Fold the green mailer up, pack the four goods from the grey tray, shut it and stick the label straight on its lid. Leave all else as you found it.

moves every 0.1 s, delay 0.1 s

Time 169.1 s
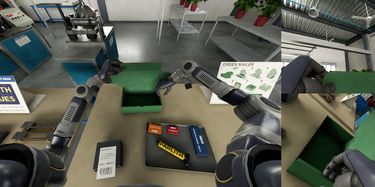C550 R540623353499600501400499499021t515529625i521565625m504566625r487565622l473567609e609575294 L478577362585524548503587450000t522452621i524440627m504448625r488453620l473450609e417623261 E500550

Rm499515505 L506527500528500502500
L507526501528501502500
L507526503528501502500t494479489i489521492e512501512
Rm499515506 L507526505528501502500
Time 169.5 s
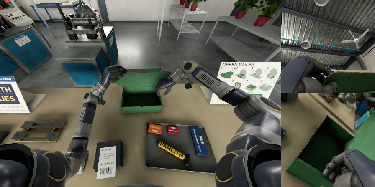C550 R540623353499600501400499499021t515529625i521565625m504565625r487565622l473567609e609575293 L478584361584503554502600491000t525453621i529442627m504444627r487445623l473450609e431628261 E500550

L507525508527501503500
L506524510527500503500e511492533
L505524511527501502500e517489539
L506521509521501502500e516487535
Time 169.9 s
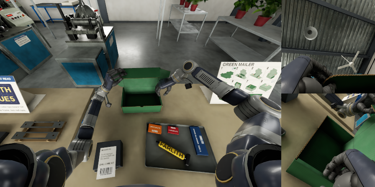C550 R540623353499600501400499499021t515529625i521565625m504565626r487565622l473567609e609575293 L478589363583484553499596530000t521454622i525442627m504442628r486441625l473450609e432626270 E500550

Rm500515505 L506509504500501501500e510499505
L506498498479502500500t500477487r502513494
Rm499515505 L506492495470502500500
L506490495469502500500
